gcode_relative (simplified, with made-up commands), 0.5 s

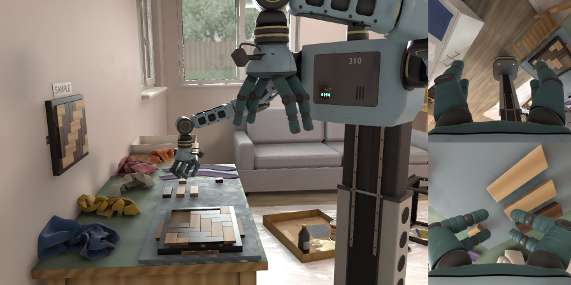R 213 -622 54, 1 1 -100, 97 26 1, 29, tips 19 -23 109, 19 23 109, -19 22 109, -19 -22 109. L 560 108 396, 0 0 -100, 0 -100 0, 112, tips 19 66 131, 19 -66 131, -19 -66 131, -19 66 131. Camera 1074 537 491, -65 -74 -20, -75 66 -2

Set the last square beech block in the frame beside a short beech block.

T1 G91 G1 X-23.8 Y-48.4 Z-10.6 A0.0 B-0.1 C-5.6 S29.2
T2 G91 G1 X0.2 Y0.0 Z-0.2
